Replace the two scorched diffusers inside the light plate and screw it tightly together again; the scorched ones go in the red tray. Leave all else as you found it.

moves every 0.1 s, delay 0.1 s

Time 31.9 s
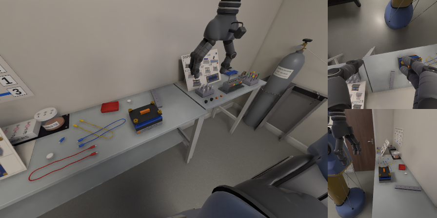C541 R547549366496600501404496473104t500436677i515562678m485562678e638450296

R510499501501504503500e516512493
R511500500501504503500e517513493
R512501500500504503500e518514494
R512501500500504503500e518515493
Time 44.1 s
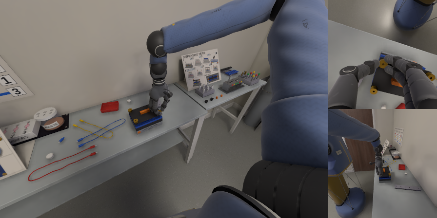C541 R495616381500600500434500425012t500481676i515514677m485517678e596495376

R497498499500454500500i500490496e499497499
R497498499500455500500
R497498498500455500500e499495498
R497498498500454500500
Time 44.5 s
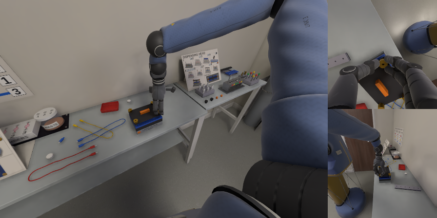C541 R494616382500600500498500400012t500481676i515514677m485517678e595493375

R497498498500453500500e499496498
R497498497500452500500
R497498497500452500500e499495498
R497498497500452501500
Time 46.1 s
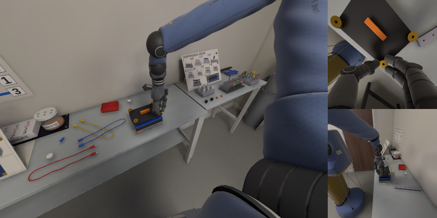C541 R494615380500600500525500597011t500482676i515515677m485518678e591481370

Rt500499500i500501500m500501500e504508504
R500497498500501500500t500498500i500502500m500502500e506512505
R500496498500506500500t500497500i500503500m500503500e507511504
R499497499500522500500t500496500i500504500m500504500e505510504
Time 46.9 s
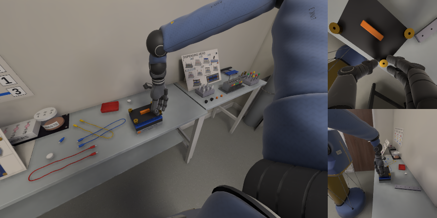C541 R494615380499600500552500585023t500477677i515520678m485524679e594487373

R499498500500547500500
R499499500500547500500e502508503
R499499499500547500500
R499498499500546500500
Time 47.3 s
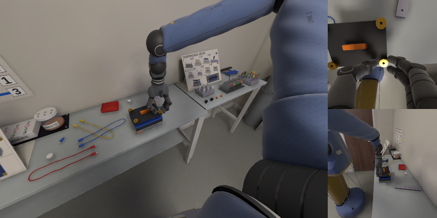C541 R493615381499600500596501530024t500476677i515522678m485523678e594489374

R500499500500546499500e502507503
R500499500501547499500
R499498500501547500500e503506502
R500499499500546500500
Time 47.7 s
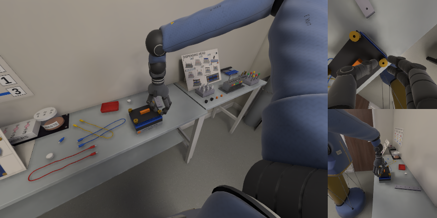C541 R493615381500600500591500459025t500476677i515522678m485523678e595492375

R501499499500546500500e504506502
R501499500500546500500e501499499
R500498499500545500500
R500498498500545500500e502504501
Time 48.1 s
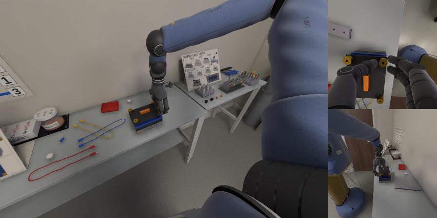C541 R494615382500600500542500409025t500476677i515522678m485523678e596492375

R501499499500546500500
R501499499501547500500e503507502
R501499498500547500500
R500498498500546500500e503507502
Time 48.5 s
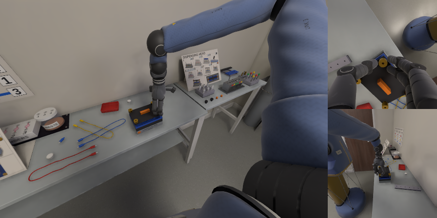C541 R494615382500600500472500404025t500476677i515522678m485523678e597494376

R500499498500546499500
R500499497500546500500e502506501
R500499497500547500500
R500498497500547500500
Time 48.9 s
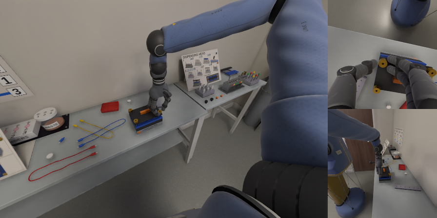C541 R495615381500600500416500446025t500476677i515522678m485523678e597496376

R499498498500547500500e503507502
R499499498500547500500
R499499497500546500500e502506502
R499499497500546500500
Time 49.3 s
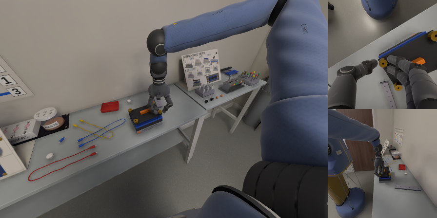C541 R495615381500600500401500516025t500476677i515522678m485523678e598499377

R499499498500547500500e502505501
R499499498500547500500
R498498498501546500500
R498498498501532500500
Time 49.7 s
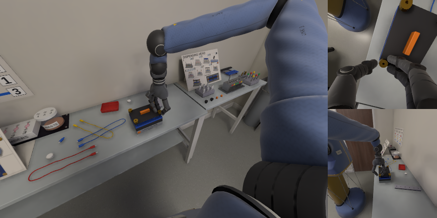C541 R494615380500600499436500577025t500476677i515522678m485523678e598501378

R499499498500513500500
Re502500499
hold
R500498499
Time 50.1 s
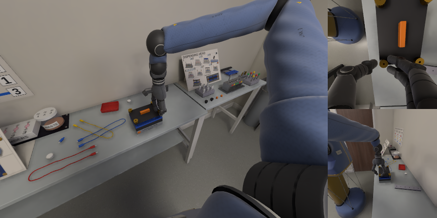C541 R494615380500600500461500592025t500476677i515522678m485523678e598501378

hold
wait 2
R500499498
hold
hold
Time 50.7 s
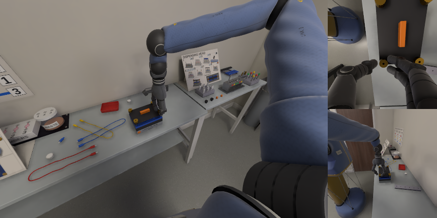C541 R494615380500600500461500592025t500476677i515522678m485523678e599501378

R500500499500499500500t500502500i500499500m500499500e500498499
R500502499500498500500t500505500i500495500m500496500e499494498
R499500499500498500500t500505500e499493497
R499499499500498500500t500505500i500495500m500496500e499493497
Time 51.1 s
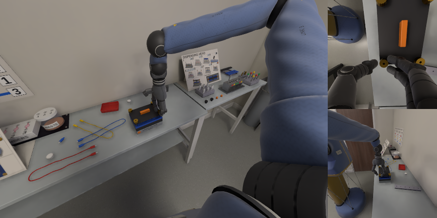C541 R494616380500600500459500591022t500478677i515521678m485523678e598500378

R499498498500498500500t500505500i500501500m500496500e500496498
R500498498500494500500t500501500i500499500m500499500e501499499
R500499499500478500500t500504498i500496499m500497499
R500499500500462500500t500507497i500492498m500494498e502499499
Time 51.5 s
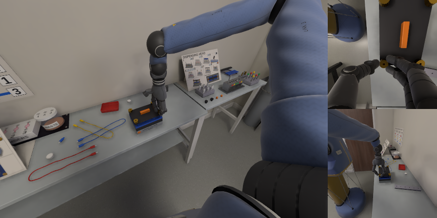C541 R495616380500600499454501589016t500482677i515520678m485520678e597497377

R500499500500455500500t500508496i500493497
R500498500500453500500t500509497i500494498m500494498e501497498
R500498500500453500500t500510496i500494498m500493498
R499498500500453500500i500494498e500496498
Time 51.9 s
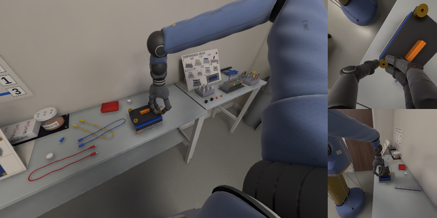C541 R495616381500600499410500543013t500482676i515517678m485519678e597495376

R499498500500454500500t500511496i500493498
R499498500501455500500
R499498500500455500500
R498498499500454500500
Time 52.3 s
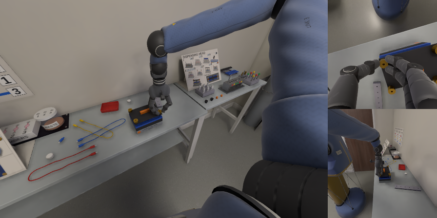C541 R495615381500600500403500474013t500482676i515516678m485518678e596493375

R498498499500453500500
R498498499500453500500e500498500
R498498499500454500500
R498498498500454500500e499496498
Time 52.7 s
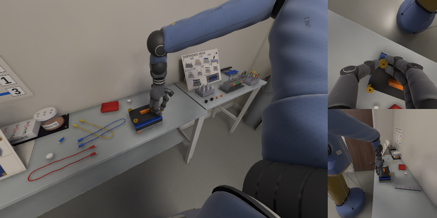C541 R495616381500600500445500417013t500482677i515516678m485518678e596493375

R498498498500453500500
R497498498500453500500e498497499
R498498498500453500500
R498498497500453500500e499495498
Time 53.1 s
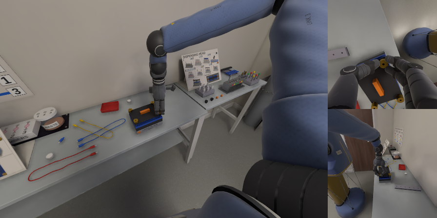C541 R494615382500600500513500401013t500482677i515516678m485518678e595490374

R498498497500453500500
R498498497500453500500e499495498
R498498497500453500500
R499498496500453500500e499495498
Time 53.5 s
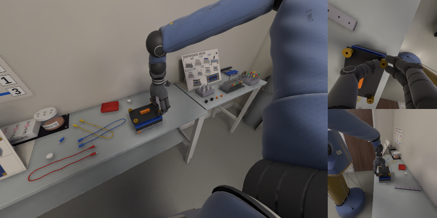C541 R494615382500600500576500435013t500482677i515516678m485518678e593487373

R499498496500453500500e500495497
R499498496500453500500e500497498
R500498496500453500500e500496498
R500498496500453500500e500496498
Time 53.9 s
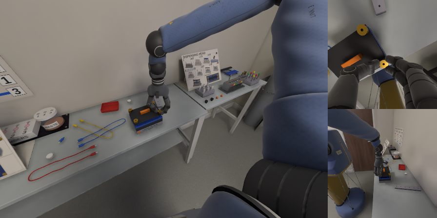C541 R493615381500600500600500492013t500482677i515516678m485518678e592484372

R500498497500453500500e500496497
R501498497499454500500m500492497
R501498497500454500500e500496497
R501499497500453500500
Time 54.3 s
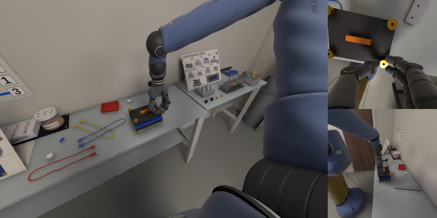C541 R494615381500600500574500567013t500482677i515516678m485518678e591482371

R501498498500453499500e498495498
R501498498500454499500t500509496i500494497m500493497
R501498498500468500500t500504498i500497499m500497499
Rt500499500i500501500m500501500e505507502
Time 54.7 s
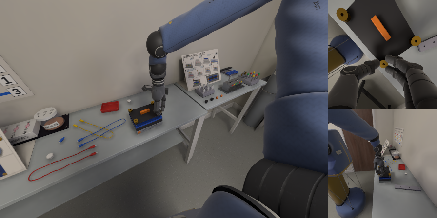C541 R494615380500600500512500599013t500482676i515516678m485518678e590479369

R500497499500500500500t500498500i500502500m500502500
R500496499500503500500t500497500i500503500m500503500
R499496499500516500500t500497500i500504500m500504500
R498498499500535500500t500496500i500505500m500503500
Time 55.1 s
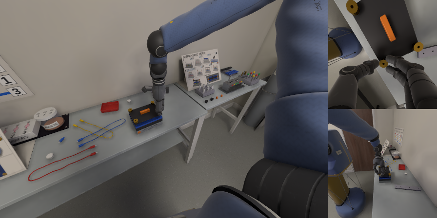C541 R494615380500600500503500600018t500480677i515519678m485520678e592480369

R498499499500545500500m500501500
R499499499500547500500i500502500e502508504
R499499499500546499500
R498498499500546500500e501507503
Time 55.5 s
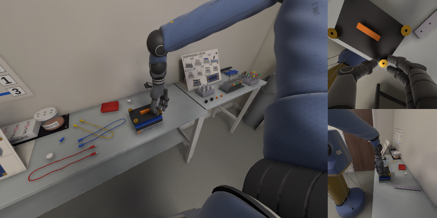C541 R494615380499600500560501580025t500476677i515523678m485523678e593483371

R499499500501547500500
R500498500501547500500
R500499499500547500500e503508503
R499499499500546500500
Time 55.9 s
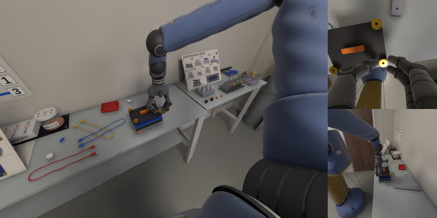C541 R494614381500600500598500520025t500476677i515523678m485523678e594486372

R499498500500546500500e502507503
R500499500500547500500
R500499500500547500500e504508503
R500499499500547500500
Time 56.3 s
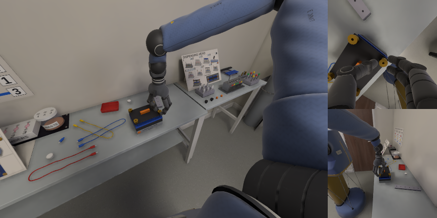C541 R494615381500600500587500450025t500476677i515523678m485523678e594488373

R500498499500546500500
R501499499500546499500e503507503
R501499499501547499500
R500498499501547500500e503506502
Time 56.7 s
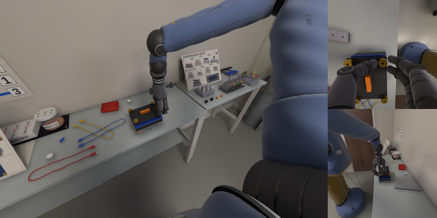C541 R494615382500600500532500405025t500476677i515523678m485523678e596491374

R500499499500546500500
R501499498500546500500e504507502
R501499498500547500500
R500498498500547500500e504506501
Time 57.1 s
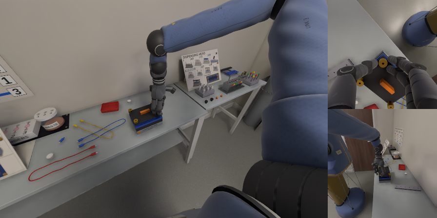C541 R495615382500600500462500408025t500476677i515523678m485523678e597494375

R500499498500547500500
R500499497500547500500
R500499497500546500500e503507502
R499499498500546500500
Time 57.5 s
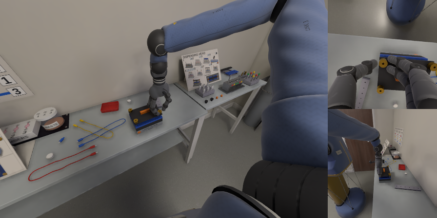C541 R495614381500600500414500449025t500476677i515523678m485523678e598496376

R498498498500547500500e502506502
R499499497500547500500
R499498497500546500500e502505501
R499499498500546500500
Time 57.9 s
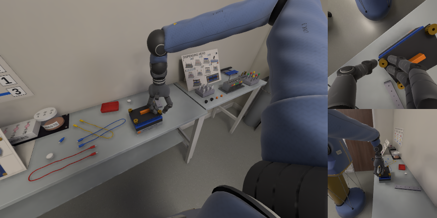C541 R495615381500600500404500527025t500476677i515523678m485523678e598498377

R499498498500547500500
R499499498500547500500e502507502
R499499498500536500500
R499498498500516500500
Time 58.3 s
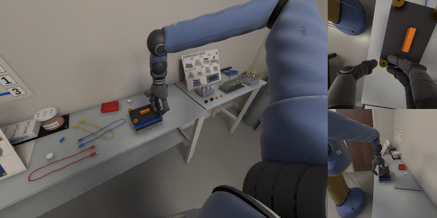C541 R495615380500600500446500584025t500476677i515523678m485523678e599500378

hold
hold
R499501499t500505500i500495500m500496500
R499502499500498500500m500495500
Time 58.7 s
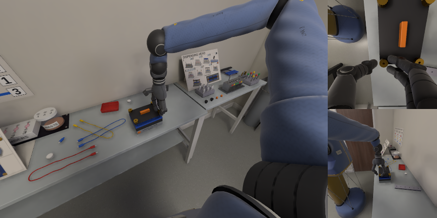C541 R494615380500600499458500591025t500476677i515523678m485523678e599501378

R499501498t500505500i500495500m500495500
R499500498501498500500t500505500i500495500m500495500
R500499498501497500500t500501500i500495500m500500499
R500499499500494500500i500494500
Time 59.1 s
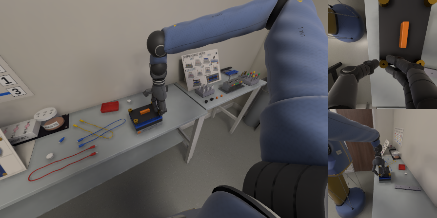C541 R494616380500600500456500590016t500481677i515518678m485519678e598501378

R500499499500479500500t500504498i500497498m500496498e500499499
R500499499500462499500t500508497i500495498m500493499
R500499499500455499500t500510496i500495497m500492498e500497499
R500498500500454500500t500511496i500494497m500492498
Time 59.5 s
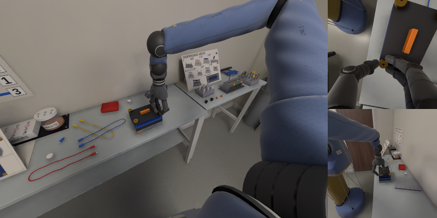C541 R495616380500600500429500571014t500481677i515516678m485519678e598500378

R500498500500453500500t500512495i500493497m500491497e502497498
R500499500500453500500
R499498500500453500500i500494498e500496498
R499498500500454500500t500511496
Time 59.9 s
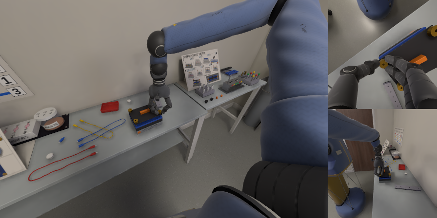C541 R495616381500600500400500507013t500482676i515516678m485518678e598498377

R499498500500454500500e499496498
R498498500500453500500
R498498499500453500500
R498498499500454500500e498497499
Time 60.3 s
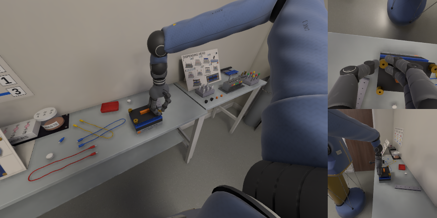C541 R495616381500600500421500439013t500481677i515515678m485518678e597496376

R498498499500454500500
R497498499500453500500e498495498
R497498499501453500500
R498498498501454500500e499495498
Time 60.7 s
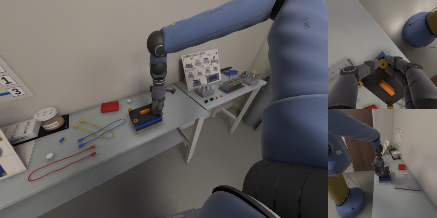C541 R495616382500600499472499404013t500481677i515515678m485517678e596493375

R498498498500454500500
R497498497500453500500e499497499
R498498497500453500500
R498498497500454500500e499496498
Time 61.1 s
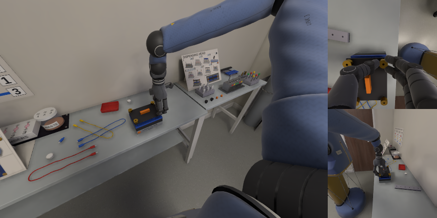C541 R494616382500600500550500413013t500481677i515515678m485517678e595491374

R498498497500454500500
R498498496500453500500e499496498
R499498496500453500500e499495498
R499498496500454500500e500496498
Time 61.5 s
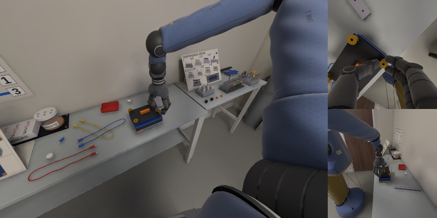C541 R494615381500600500595500468013t500481677i515516678m485518678e593488373

R499498496500453500500e500497498
R500498496500453500500e500496497
R500499496500454500500e500496498
R500498497500454500500e500497498
